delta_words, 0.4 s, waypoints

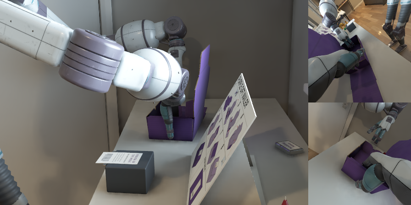R 39 512 1429, 1 100 4, 12 -4 99, 11, tips 21 43 153, 30 76 155, 6 72 154. L 72 436 1739, 10 98 14, 10 -15 98, 0, tips 83 -118 98, 33 -101 130, 7 -106 137. Base. Camera 543, -1 27 96, 100 4 0

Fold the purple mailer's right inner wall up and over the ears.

R left 6 down 1 near 23 tipnear 2 ccw 3 close 11t502516495i500489497m500496498 L right 0 tipaway 0t500500500i500500500m500500500 B500500500
